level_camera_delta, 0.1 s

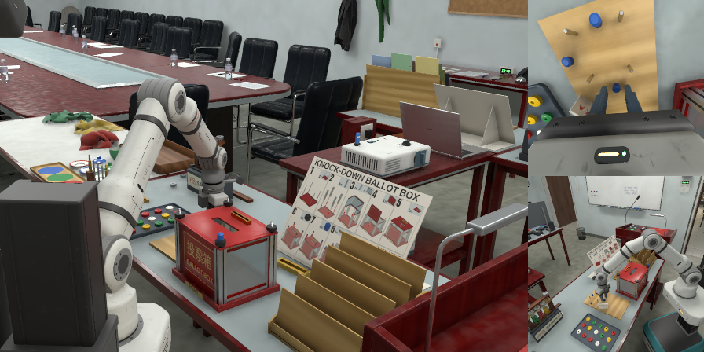R -141 715 1594, 0 100 0, 51 0 -86, 30. Base. Camera 755, 1 32 95, 100 -2 0

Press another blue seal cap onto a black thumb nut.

R500514499500500500500 B500500500
